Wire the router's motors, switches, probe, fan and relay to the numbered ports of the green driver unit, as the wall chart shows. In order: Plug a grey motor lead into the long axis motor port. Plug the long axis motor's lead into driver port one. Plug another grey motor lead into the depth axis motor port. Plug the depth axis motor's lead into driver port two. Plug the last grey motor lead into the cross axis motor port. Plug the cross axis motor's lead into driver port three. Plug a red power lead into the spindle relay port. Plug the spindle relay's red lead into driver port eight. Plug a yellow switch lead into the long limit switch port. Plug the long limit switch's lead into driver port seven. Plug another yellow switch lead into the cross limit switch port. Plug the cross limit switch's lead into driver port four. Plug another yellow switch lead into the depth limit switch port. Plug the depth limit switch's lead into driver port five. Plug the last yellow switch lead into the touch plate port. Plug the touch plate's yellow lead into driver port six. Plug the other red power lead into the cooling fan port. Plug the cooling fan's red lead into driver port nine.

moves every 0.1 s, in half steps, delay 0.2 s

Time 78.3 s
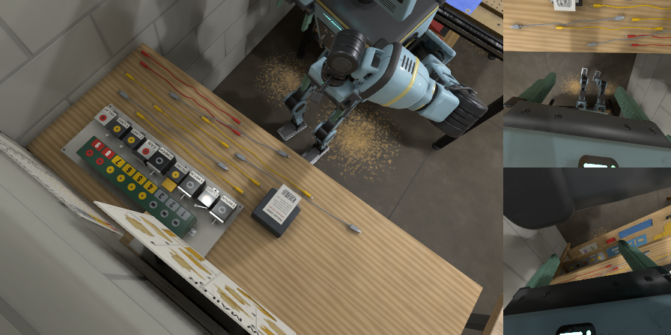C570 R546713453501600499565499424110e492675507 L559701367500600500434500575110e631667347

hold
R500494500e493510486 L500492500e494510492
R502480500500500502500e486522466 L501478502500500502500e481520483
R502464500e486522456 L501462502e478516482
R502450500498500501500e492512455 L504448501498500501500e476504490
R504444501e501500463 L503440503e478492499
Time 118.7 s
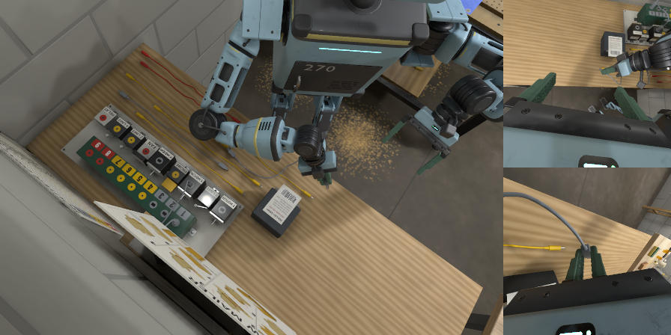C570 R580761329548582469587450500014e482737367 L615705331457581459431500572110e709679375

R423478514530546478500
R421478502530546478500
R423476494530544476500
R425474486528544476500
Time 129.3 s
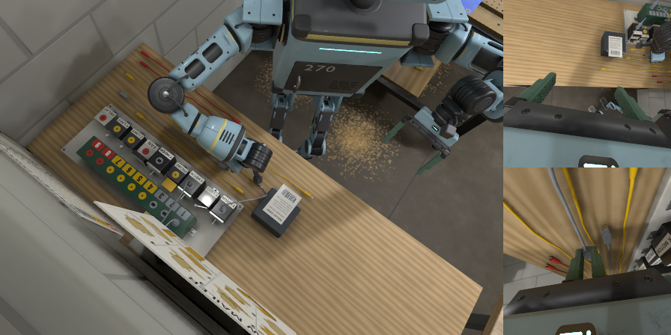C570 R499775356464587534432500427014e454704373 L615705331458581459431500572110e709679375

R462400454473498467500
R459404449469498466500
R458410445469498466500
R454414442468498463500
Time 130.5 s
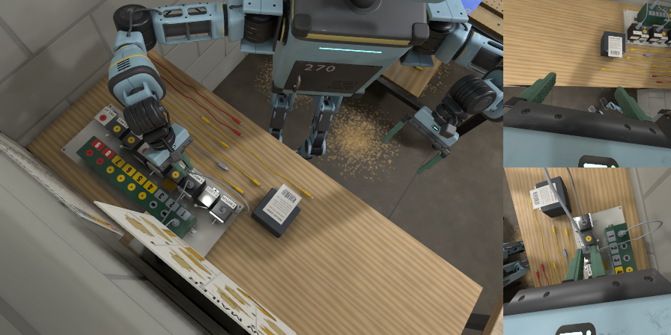C570 R468718320539587469437501423014e434688411 L615705331458581459431500572110e709679375

R439552436473498469500
R461588456476498472500
R481612477482498479500
R494614492489498487500
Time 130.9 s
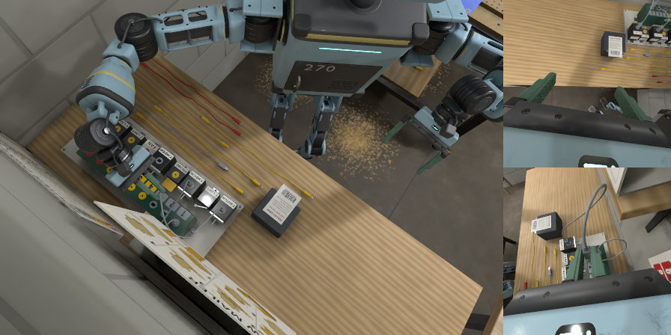C570 R453721304560565453439500421014e435690405 L615705331458581459431500572110e709679375

R500598500
R502574500
R502548500500500500500
R502528500
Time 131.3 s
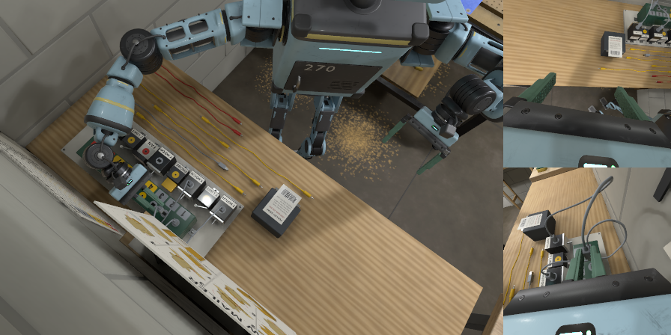C570 R450744300567553449439500420014e437699400 L614705331458581459431500572110e709679375

R502514500
hold
hold
hold
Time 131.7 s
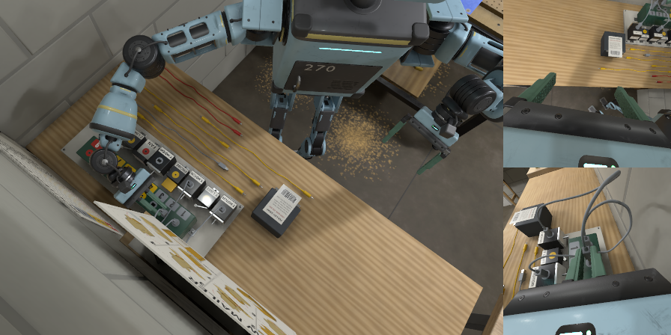C570 R450751300567553448439500421014e438701399 L615705331458581459431500572110e709679375

hold
R500506502501500502500
R499512504503500505500
R500512502
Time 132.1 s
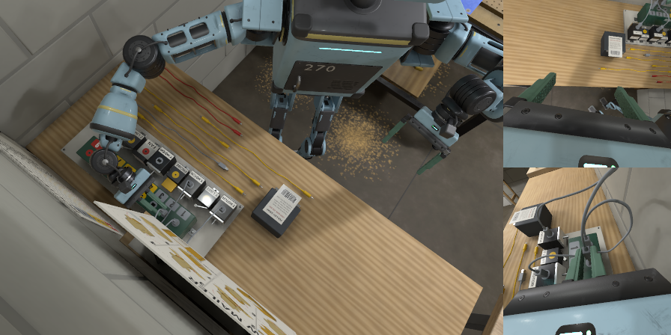C570 R450751300567553449439500420014e438702399 L615705331458581459431500572110e709679375

R500512500502500500500
R500514500
R500514500
R500520500
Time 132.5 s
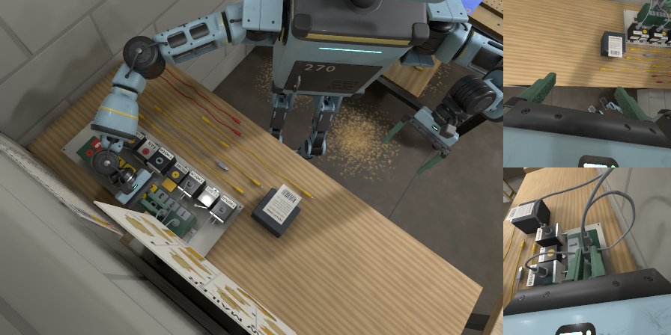C570 R450754301566555449439500420014e438702399 L615705331458581459431500572110e709679375

R500524500
R500526500
hold
hold
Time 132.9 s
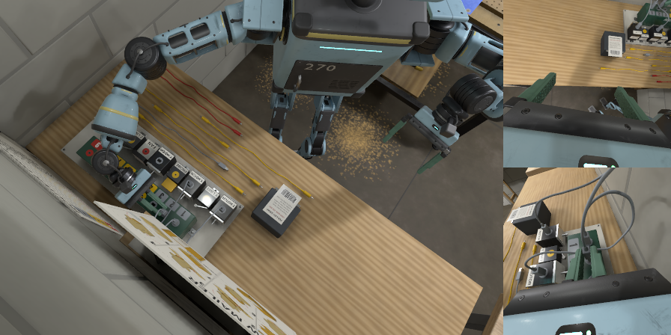C570 R450754301567553448439500421014e439703398 L615705332457581459431500572110e709679375

R500508498
R502494499
R502490500
R500490500
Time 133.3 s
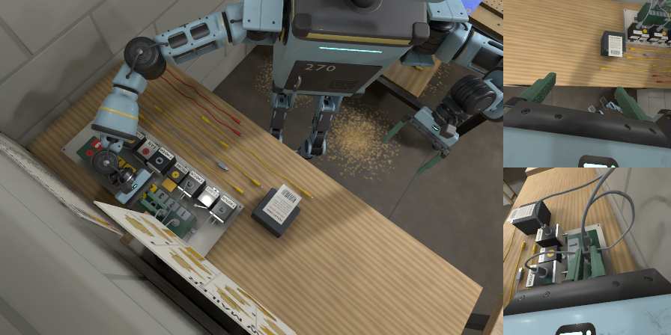C570 R450754301567554449439500421014e439703398 L615705331458581460431500572110e709680375

hold
hold
hold
hold
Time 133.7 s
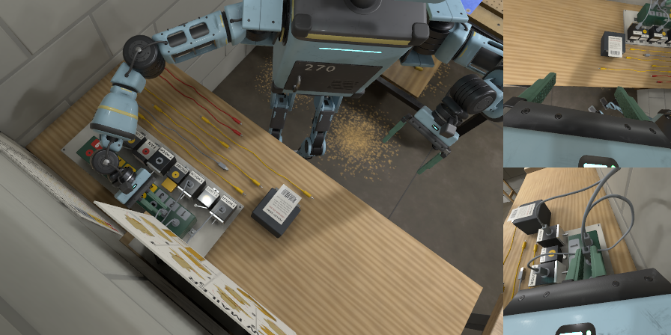C570 R450752301566555449439500420014e438702399 L615705331458581459431500572110e709679375

hold
R500504500497500497500
R498506500495500495500
R498508500
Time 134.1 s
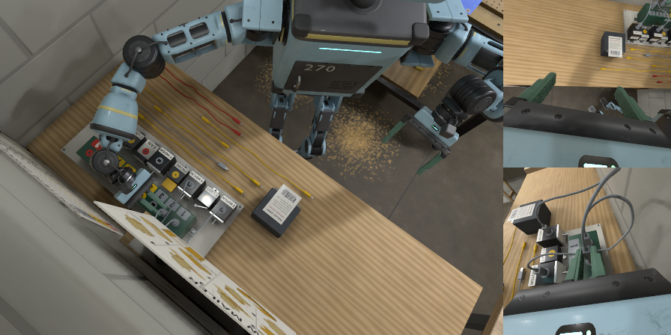C570 R450752301567555449439500420014e438702399 L615705331458581459431500572110e709679375

R498508500
R500512500
R500514500
R500516500
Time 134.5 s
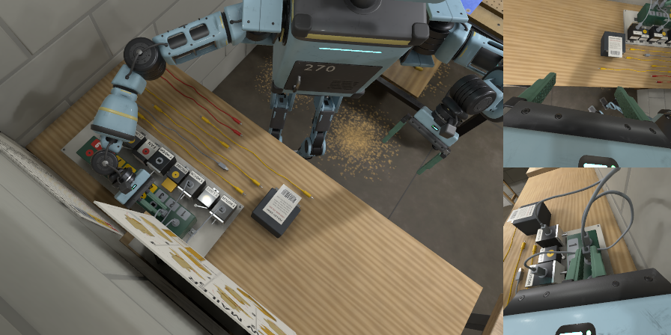C570 R450754301568552448439500420014e438703399 L615705331458581459431500572110e709679375

hold
hold
hold
R502502500
R502492500503500503500
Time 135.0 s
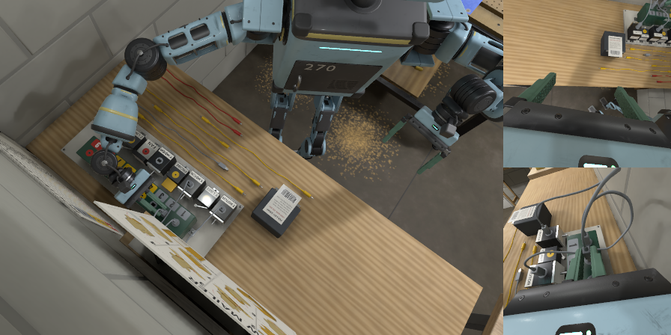C570 R449754301568551448439500421014e439703398 L615705332458581459431500572110e709679375

R502490500
R500492500
hold
hold
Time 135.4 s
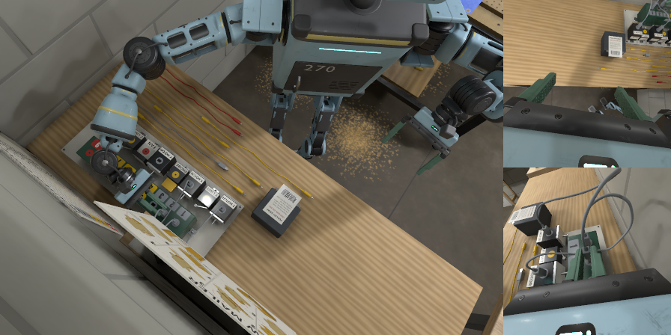C570 R450753301568552448439500421014e438702399 L614705331458581459431500572110e709679375

hold
R498504501e500494498
R498508501
hold
